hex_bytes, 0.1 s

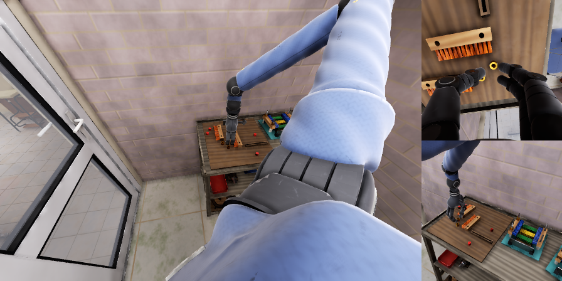R 122 644 658, 1 100 1, -8 1 -100, 26, tips 0 -25 177, 15 23 178, -15 23 179. Base. Head -46 44. Camera 735, 0 70 71, 100 0 0

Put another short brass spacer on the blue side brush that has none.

80081086E7FE7EB807D47800800800800800800800800800800800800800800
